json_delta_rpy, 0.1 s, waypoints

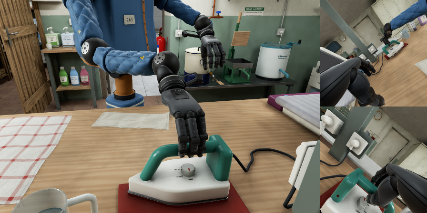R 687 -462 126, 26 -22 -94, 72 -61 34, 25, tips 17 24 124, 25 66 126, 6 65 125, -14 67 121. L 519 -9 196, 23 -23 -94, -67 67 -33, 68, tips 17 -4 123, 27 -89 125, 6 -89 124, -16 -89 121. Camera 851 -808 399, -53 73 -42, 81 59 0

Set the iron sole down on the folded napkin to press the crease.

{"right": {"position": {"x": 0.9, "y": 0.0, "z": 0.0}, "rotation": {"roll": 0.0, "pitch": 0.0, "yaw": -0.5}, "grip": 0.10, "thumb": {"thumb_x": 1.0, "thumb_y": 9.0, "thumb_z": -2.0}, "index": {"index_x": -1.0, "index_y": -7.0, "index_z": -2.0}, "middle": {"middle_x": 0.0, "middle_y": -1.0, "middle_z": -1.0}, "ring": {"ring_x": 1.0, "ring_y": -7.0, "ring_z": 0.0}}, "left": {"position": {"x": 0.1, "y": 0.2, "z": 0.3}, "grip": 0.72, "thumb": {"thumb_x": 0.1, "thumb_y": -0.1, "thumb_z": 0.0}, "index": {"index_x": 0.0, "index_y": -0.2, "index_z": 0.0}, "middle": {"middle_x": 0.0, "middle_y": -0.2, "middle_z": 0.0}, "ring": {"ring_x": 0.3, "ring_y": 0.2, "ring_z": 0.1}}}
